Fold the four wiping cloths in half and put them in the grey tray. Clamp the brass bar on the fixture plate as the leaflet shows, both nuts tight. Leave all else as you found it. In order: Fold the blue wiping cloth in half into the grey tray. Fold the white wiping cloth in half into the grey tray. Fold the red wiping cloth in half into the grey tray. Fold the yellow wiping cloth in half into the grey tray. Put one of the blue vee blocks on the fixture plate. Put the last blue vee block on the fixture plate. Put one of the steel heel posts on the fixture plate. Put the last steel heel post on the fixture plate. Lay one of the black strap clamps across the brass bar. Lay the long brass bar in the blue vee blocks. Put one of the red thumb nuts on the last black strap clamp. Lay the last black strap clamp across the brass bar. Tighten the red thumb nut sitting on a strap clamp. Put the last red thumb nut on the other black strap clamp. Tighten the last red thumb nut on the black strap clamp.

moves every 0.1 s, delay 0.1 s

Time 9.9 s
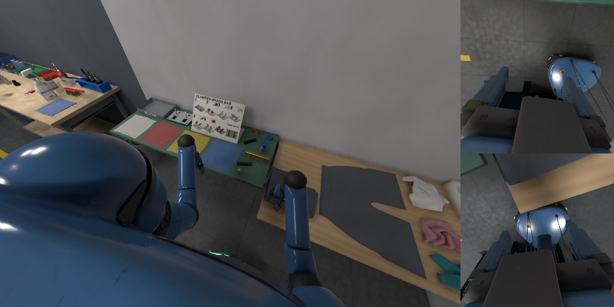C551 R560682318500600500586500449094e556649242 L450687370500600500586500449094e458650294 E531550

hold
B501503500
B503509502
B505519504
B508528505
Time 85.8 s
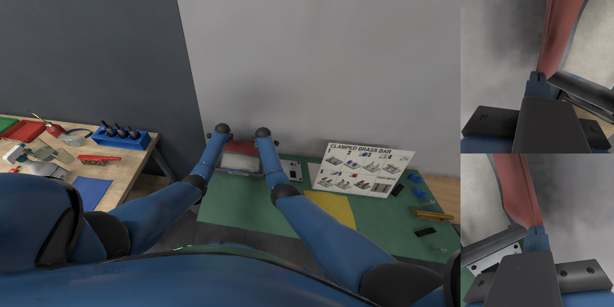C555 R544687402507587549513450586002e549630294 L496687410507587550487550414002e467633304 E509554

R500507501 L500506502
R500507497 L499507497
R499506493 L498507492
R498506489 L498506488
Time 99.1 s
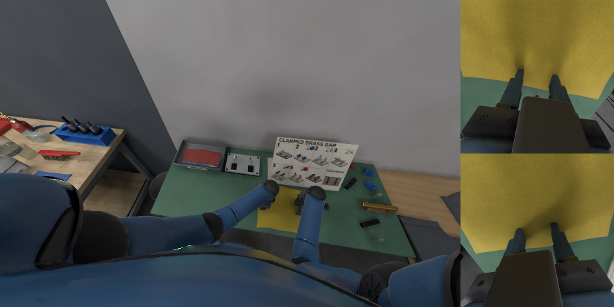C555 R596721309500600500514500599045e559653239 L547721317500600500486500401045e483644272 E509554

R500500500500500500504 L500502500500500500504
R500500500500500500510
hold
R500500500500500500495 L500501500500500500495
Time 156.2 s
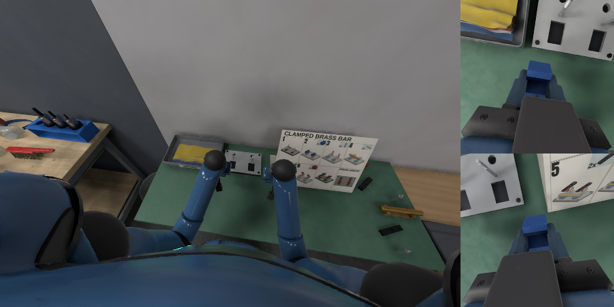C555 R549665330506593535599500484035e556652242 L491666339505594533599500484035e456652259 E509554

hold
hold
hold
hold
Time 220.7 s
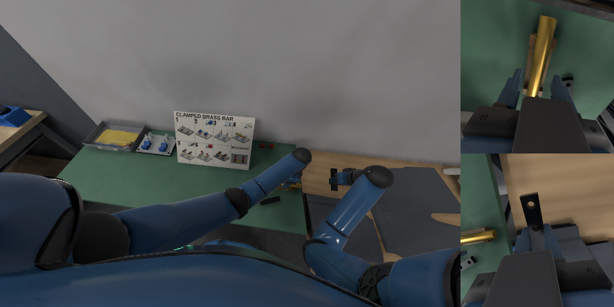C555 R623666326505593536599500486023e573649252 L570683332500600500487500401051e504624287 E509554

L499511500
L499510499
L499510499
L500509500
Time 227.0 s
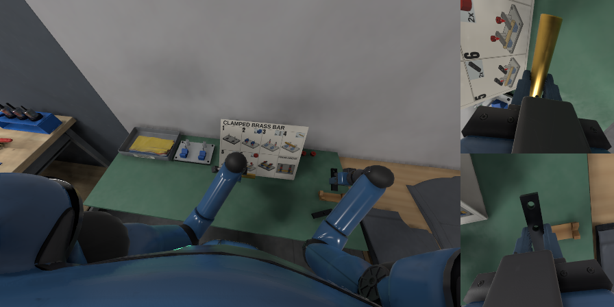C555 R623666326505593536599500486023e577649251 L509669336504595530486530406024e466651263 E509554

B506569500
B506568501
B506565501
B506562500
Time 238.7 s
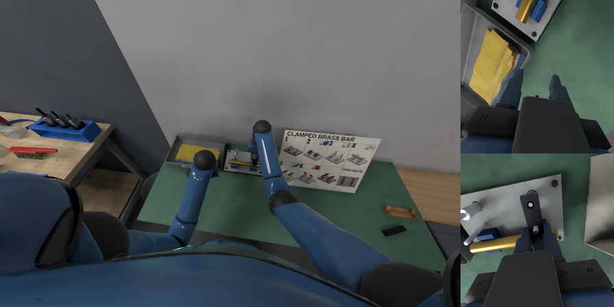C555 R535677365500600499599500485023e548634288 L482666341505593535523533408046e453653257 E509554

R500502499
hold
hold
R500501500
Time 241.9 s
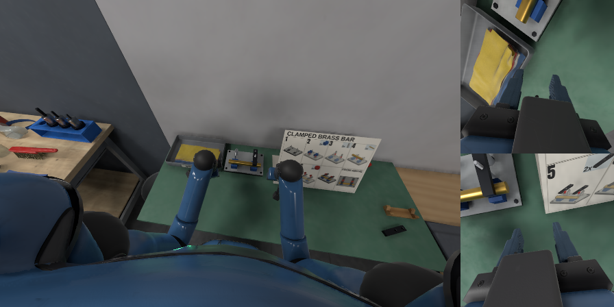C555 R553665330505593536599500485052e556653242 L482666341505593535523533408046e453653257 E509554

B500499500
B500494500
B500488500
B501481500
B501474500
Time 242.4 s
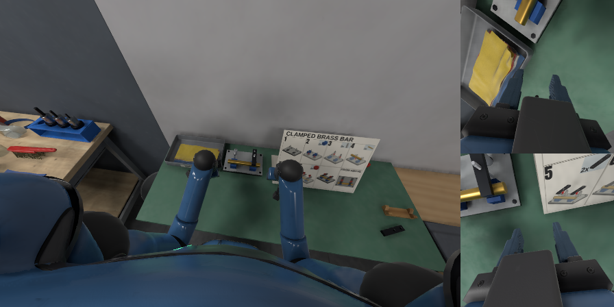C555 R554664330506593536599499485052e557653242 L483666341506593535523533408046e454653257 E509554

B501468501
B501463501
B501458500
B501454500
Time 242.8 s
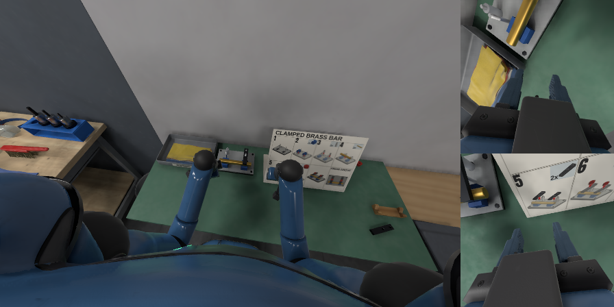C555 R553665330506593536599500485052e556653242 L482666341505593535523533408046e453653257 E509554

R501500500 B501450501
B501446501
B501443500
B501440500
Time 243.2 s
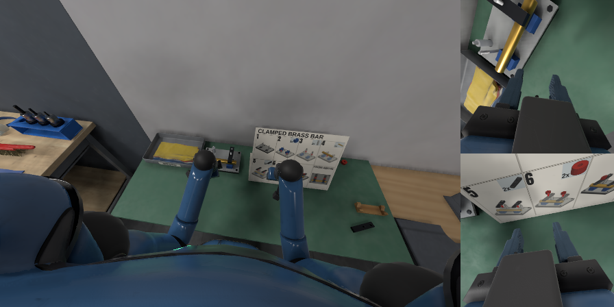C555 R554665330506593536599500485052e556653242 L482666341505593535523533408046e453653257 E509554

B501439501
B502438501
B502437500
B501438501
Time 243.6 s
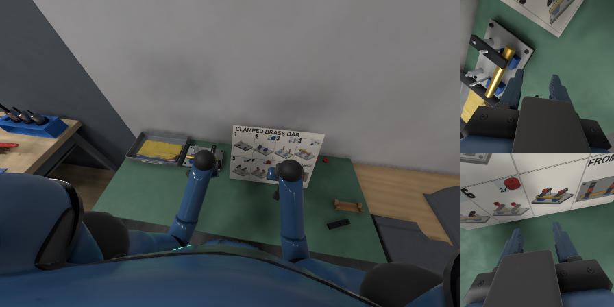C555 R553665331505593536599500485052e556653242 L482666341505593535523533408046e453653257 E509554

B501439501
B502441500
B502443500
B501447501
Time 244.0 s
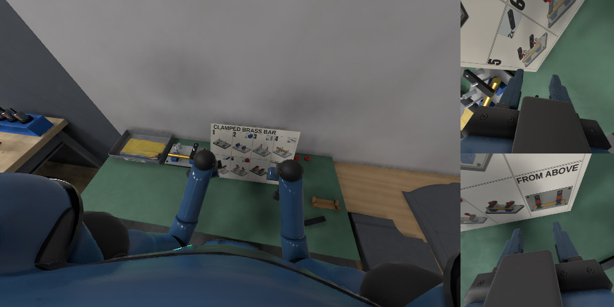C554 R553665331505593536599500485052e555653242 L482666341505593535523533408046e453653257 E509554

B501450501
B501454500
B501459500
B501465500
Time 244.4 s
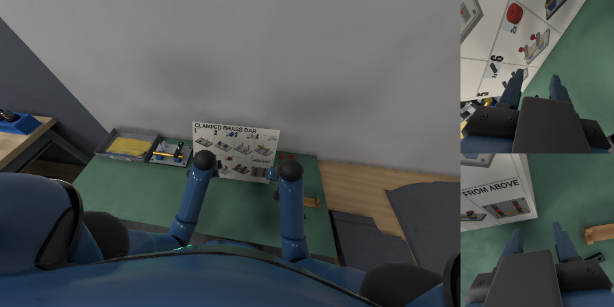C555 R553665331505593536599500485052e555653242 L482666341505593535523533408046e452653257 E509554

B501470501
B500476501
B500483500
B500489500
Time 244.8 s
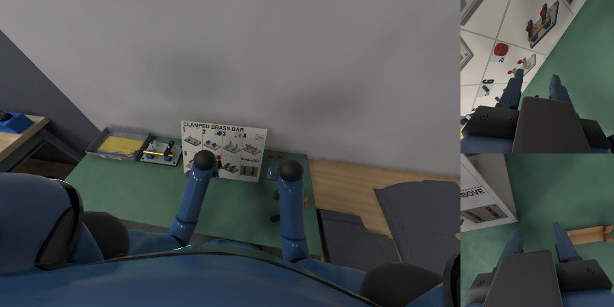C555 R553665330505593536599500485052e555653242 L482666341505593535523533408046e452653257 E509554

hold
hold
hold
hold
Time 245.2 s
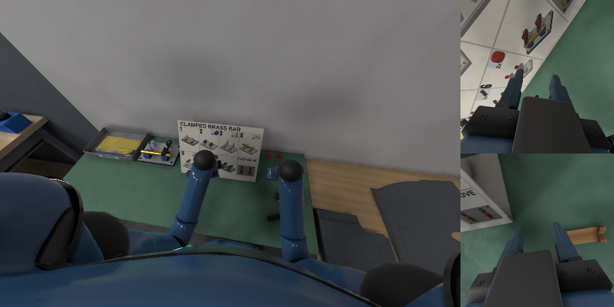C555 R553665331505593536599500485052e555653242 L482666341505593535523533408046e452653257 E509554

hold
hold
hold
hold
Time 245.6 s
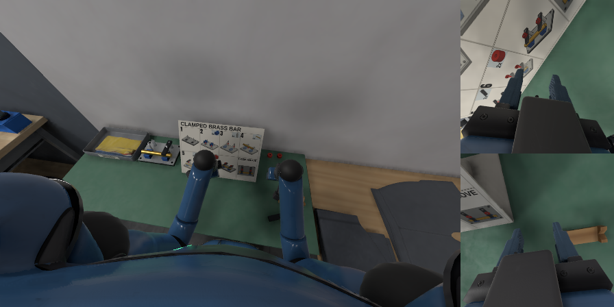C555 R553665330505593536599500485052e556653242 L482666341505593535523533408046e453653257 E509554

hold
R501501504499500500500
R502502510499501500500
R504503518498502501500
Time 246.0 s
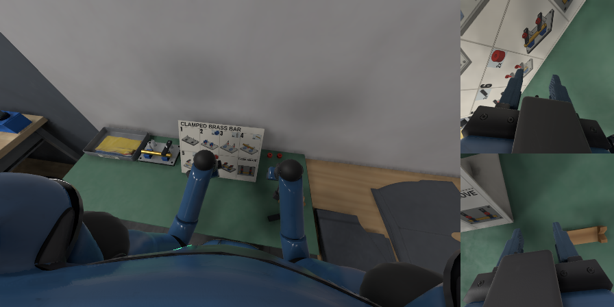C555 R554665331505593535599500485052e556652243 L482666341505593535523533408046e453653257 E509554

R506504525496502501497
R508506531495502501500
R508507535495503502500
R508507537495503502500
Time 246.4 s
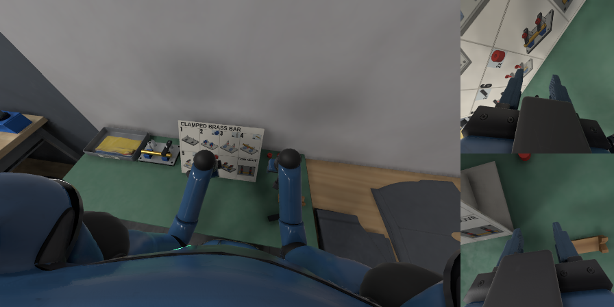C555 R556667342505595530598500482052e555651255 L482666341505593535523533408046e453653257 E509554

R509507537495503502500
R508507535495503502500
R507507533495503501500
R505508530496502501500
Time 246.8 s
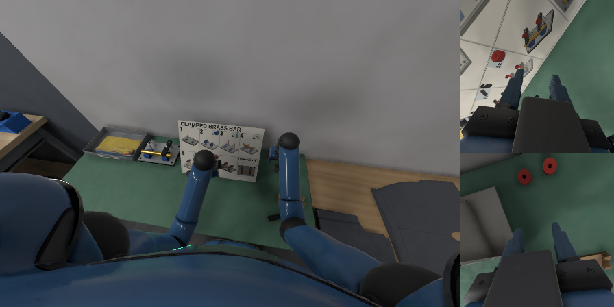C555 R560671358503598522597502478049e557645271 L482666341505593535523533408046e453653257 E509554

R502509527496502501500
R501510524496502501500
R500510522497502501500
R500511520497502501500
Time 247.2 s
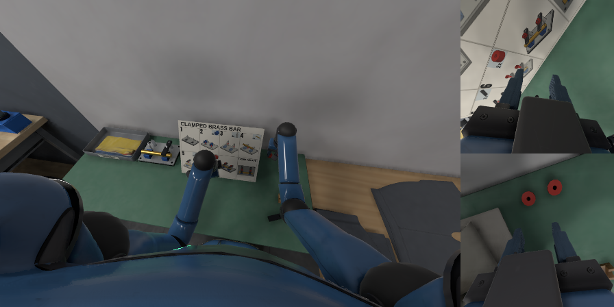C555 R561675370502599514597501474049e558637284 L482666341505593535523533408046e453653257 E509554

R500511520498502501500
R500512517498501500500
R500513513498501500500
R500512509
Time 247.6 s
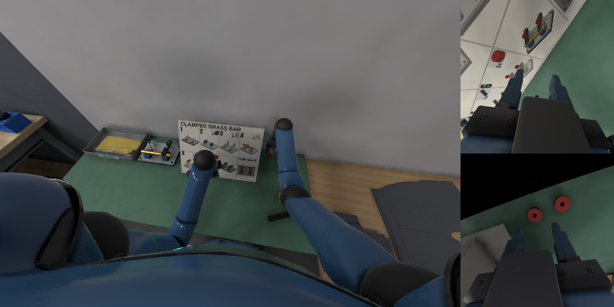C555 R561680378502600510596501472049e558630293 L482666341505593535523533408046e453653257 E509554

R500511505
R500509502
R500506500
R500502500
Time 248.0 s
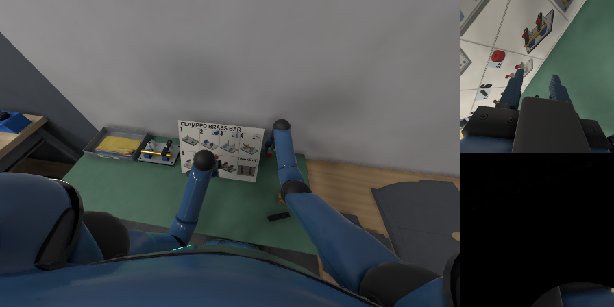C555 R561685381502600509596501471049e558628296 L482666341505593535523533408046e453653257 E509554

hold
hold
R500502500
R500504500
R500507500
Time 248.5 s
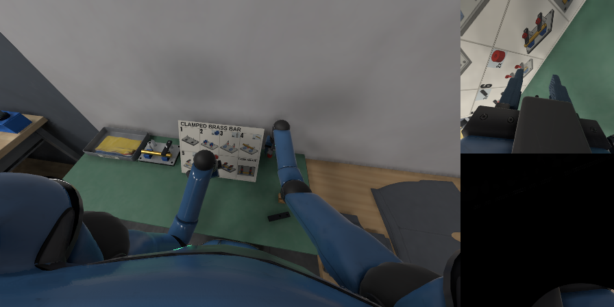C555 R561686381502600509596501471049e558628296 L482666341505593535523533408046e453653257 E509554

R500509501500501500500
R500510501
R500510501500501501500
R500508501
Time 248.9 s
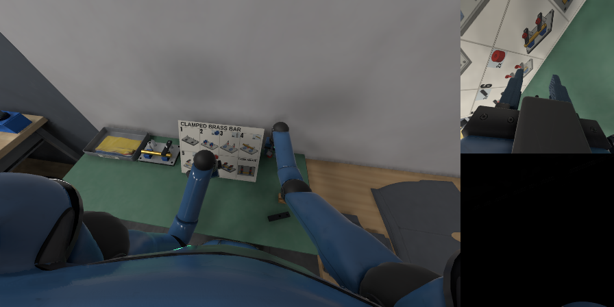C555 R561690382502600509595501470049e558627297 L482666341505593535523533408046e453653257 E509554

R501505500
R500502500
R500500500
hold
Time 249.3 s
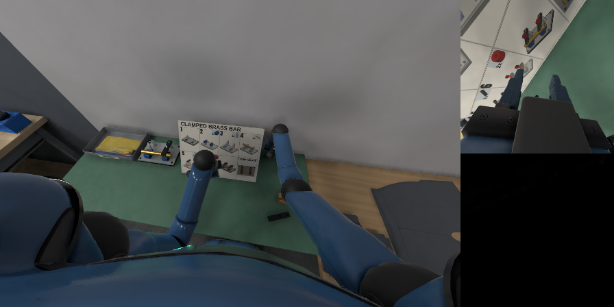C555 R561693382501600509595502469049e558627297 L482666341505593535523533408046e453653257 E509554

R500499500500500500460
R500500500500500500460
R500500500500500500460
R500499500500500500460
R500499500500500500467
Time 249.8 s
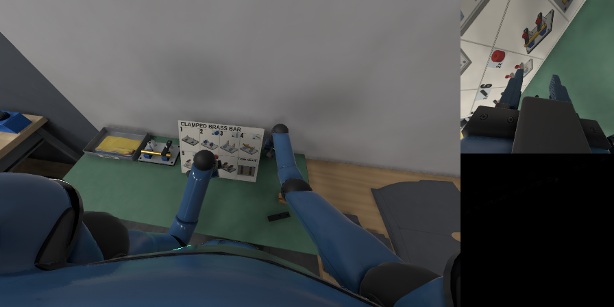C555 R561693382501600509595502470029e558627297 L482666341505593535523533408046e453653257 E509554

hold
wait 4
R500497499
R500493499
R500488498
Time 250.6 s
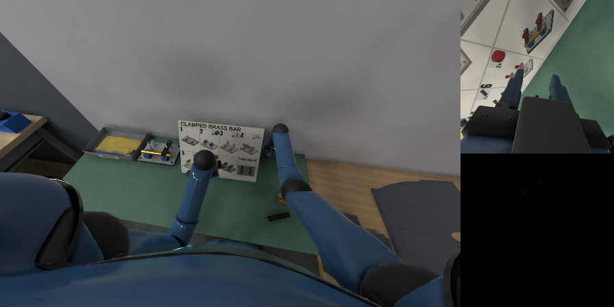C555 R561692382501600509595502470028e558627297 L482666341505593535523533408046e453653257 E509554

R501484497 L501500499
R504481494 L503500497
R509480489501500499500 L506500495
R516482482502499499500 L510500491499500499500
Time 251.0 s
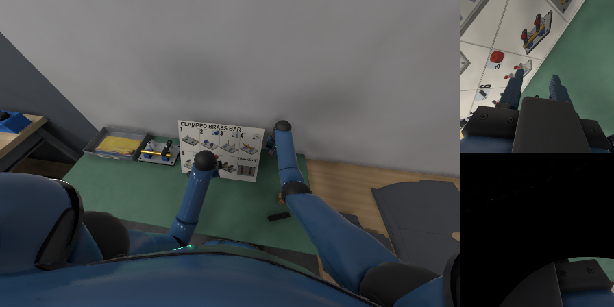C555 R563685380501600509595502470028e559629295 L483666340505593535523533408046e453653257 E509554

R522485476503498499500 L514500488
R527487472503498499500 L517501486499501498500
R530488470503498499500 L519501485
R530488470503498499500 L519501485499500498500
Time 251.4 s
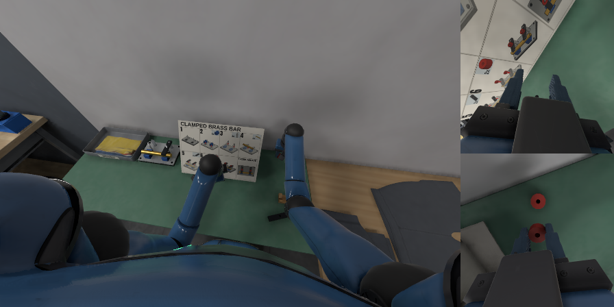C555 R573678369502599514596502472028e562637285 L489667335507594534523531408046e453653255 E509554

R530488470503498499500 L519501485
R530489470504498499500 L520501484499500498500
R530490469504498499500 L521502483498501498500
R530491469503498499500 L523502483498501498500
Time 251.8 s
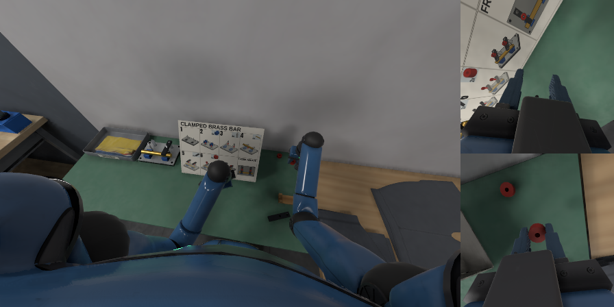C555 R586673356503598520597502475028e566643273 L498667328510594533523530407046e452653253 E509554

R531492469503498499500 L526503482497501498500
R531494469503498499500 L529504481496501498500
R531495468502498498500 L530504480496501497500
R531495469502498498500 L531504479496500497500
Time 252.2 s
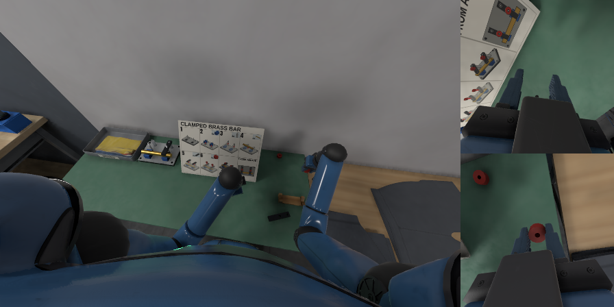C555 R600670342503597525598502479028e568647263 L510669320513595528523525406046e454653254 E509554

R531495469503498499500 L531504479496500497500
R531495469503498499500 L531504479496501497500
R531495469503498498500 L531504480496501498500
R529496470502498498500 L531505480496501498500
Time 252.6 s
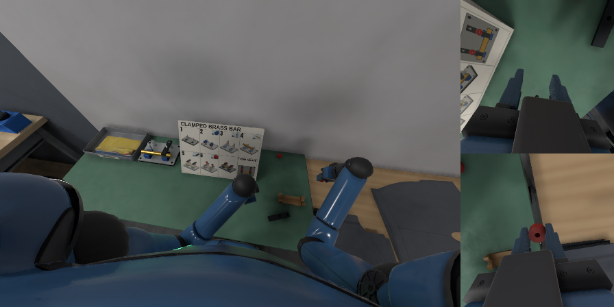C555 R613668329504595530598501482028e570649254 L524671311516596523523519405046e457652255 E509554

R527496473502499499500 L531505480496501498500
R521497479502499499500 L530506481496501499500
R515497485 L529507483495500501500
R508498492 L528509485495500503500
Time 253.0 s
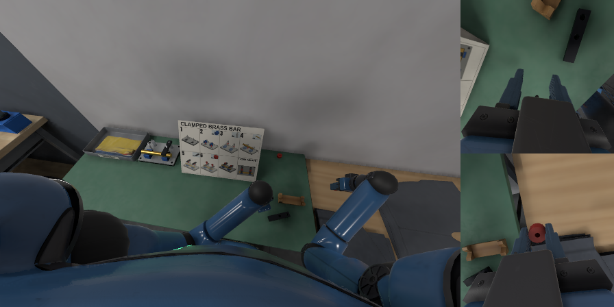C555 R624666318505594533599500484028e572650249 L537674303518597517523513403046e463652257 E509554

R503499497 L528510486495501503500
L524509488495501503500
L513504493
R500499500
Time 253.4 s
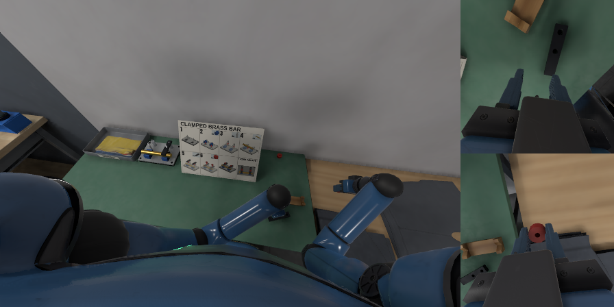C555 R625666316505594533599500484028e572650249 L548678297513599510522507403046e473649260 E509554

L499500500
hold
hold
hold
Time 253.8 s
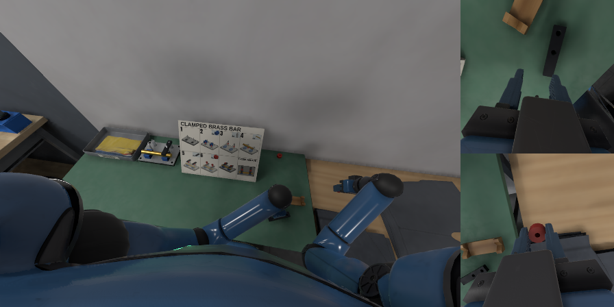C555 R626666317505594533599500484028e572650249 L549678297513599510522507403046e474649260 E509554

hold
hold
R500500500
hold
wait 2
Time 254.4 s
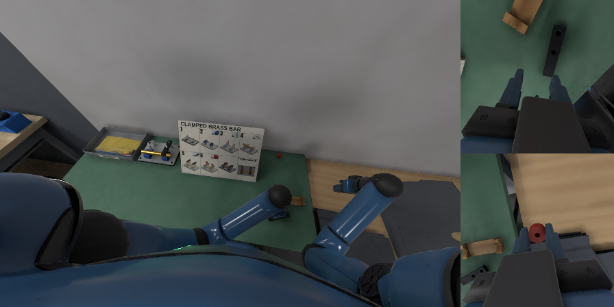C555 R626666317505594533599500484028e572650249 L549678297513599510522507403046e473649260 E509554

R500499499
L500500502 B498500500
L501500506 B495500500
L501499508 B492500499
R500499499 L501498509 B490500499
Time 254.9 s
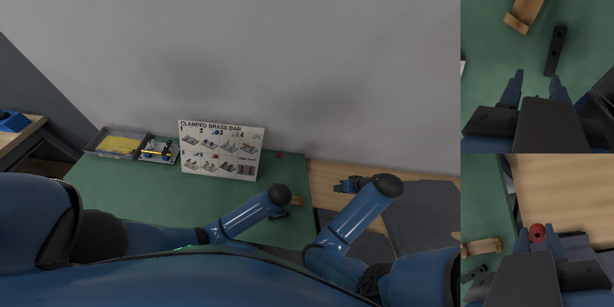C555 R626666316505594533599500484028e572650249 L549678298513599510522507403046e474649261 E509554

L501499510 B488500499
L501500512500499500500 B487500499
L501500514 B486499499
L501499515 B485499499
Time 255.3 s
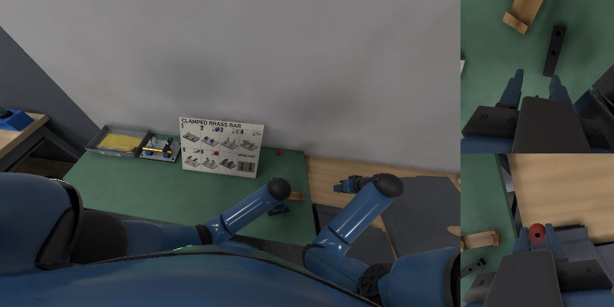C555 R626666317505594533599500484028e572650250 L549678304513599510522507403046e476648264 E509554

L502499515 B485500499
L502499514 B485500499
L500500513 B486500499
L500500512 B488500500
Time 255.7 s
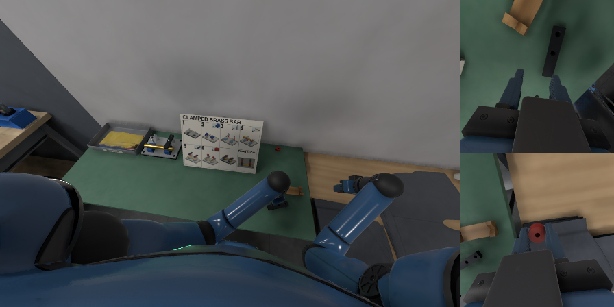C555 R626666317505594533599500484028e572650250 L550678310513599509522506403046e478647267 E509554

L501499511 B490500500
L501500509 B492500499
L500500507 B494500499
L500500504 B496500500
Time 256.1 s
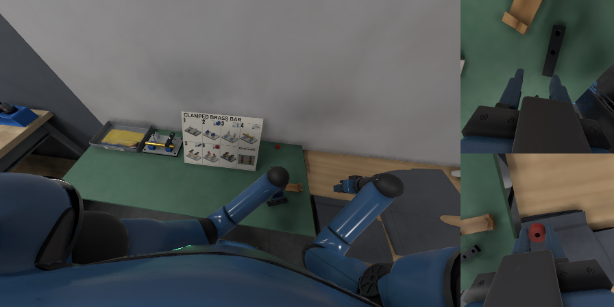C555 R626666317505594533599500484028e572650249 L550678315513599510522507403046e479646269 E509554

hold
hold
hold
L502501499499500501500
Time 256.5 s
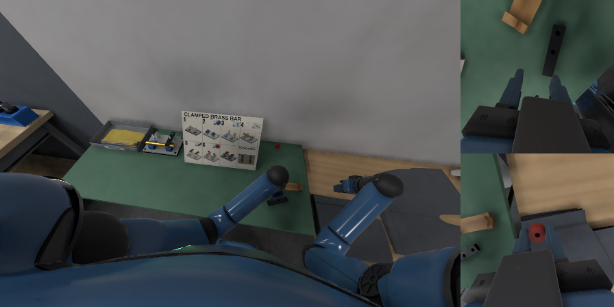C555 R626666317505594533599500484028e572650249 L550678315513599510522507403046e479646269 E509554

L505503497
L509506495498500503500
L511508494497500504500
L513510493496500505500
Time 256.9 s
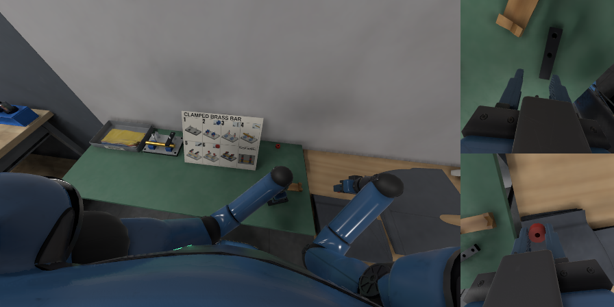C555 R626666317505594533599500484028e572650249 L553680314509599507522505403046e482645269 E509554

L513512493496500505500
L510512495496500505500
L506511496497500504500
L503507498498500502500
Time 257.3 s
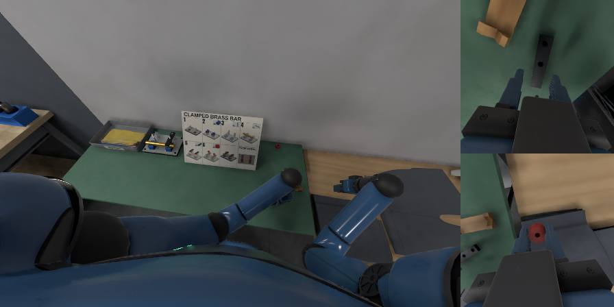C555 R626666316505594533599500484028e572650249 L558685311502600501522501402046e488641271 E509554

L501505499499500501500
hold
hold
hold
L499502500
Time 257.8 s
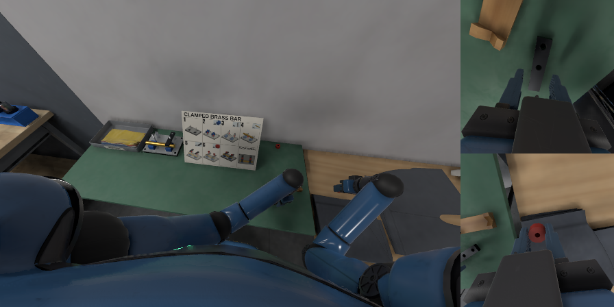C555 R626666317505594533599500484028e572650249 L559687311500600500522500402046e490640272 E509554

L500504500
L500507499
L500509499
L499510499
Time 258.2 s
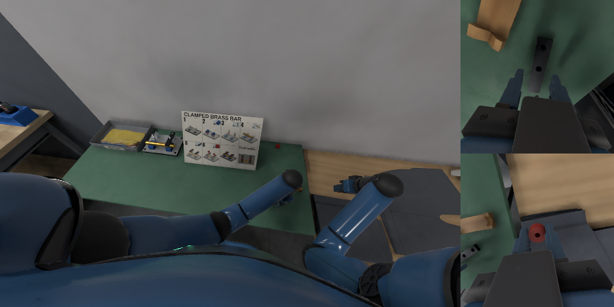C555 R626666317505594533599500484028e572650249 L559689311500600500522500402046e490641272 E509554

L500509500
L500508500
L500505500
hold
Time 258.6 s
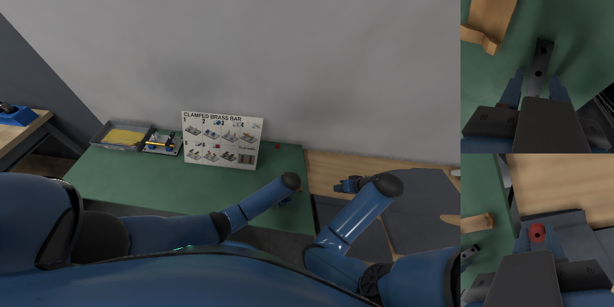C555 R626666317505594533599500484028e572650249 L559693311500600500522500402046e489641272 E509554

hold
L500500500500500500460
L500500500500500500460
L500499500500500500460
hold
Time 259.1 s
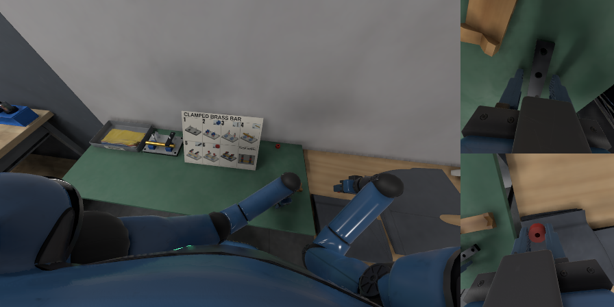C555 R626666317505594533599500484028e572650249 L559694311500600500522500402044e489641272 E509554

L500500499500500500463
hold
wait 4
L500497500
L500493500
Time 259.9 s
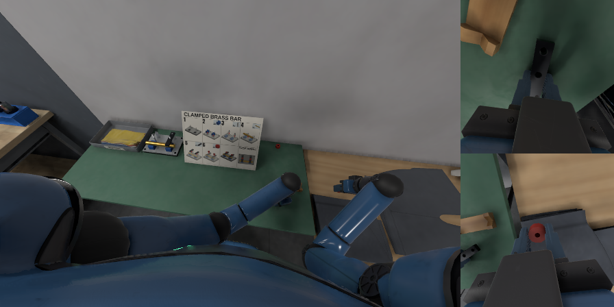C555 R626666316505594533599500484028e572650249 L559693311500600500522500402023e489641272 E509554

L500487500501500499500
R499499500 L499482500501500498500
R496499500 L497479501502498498500
R492499501 L492478504502496497500
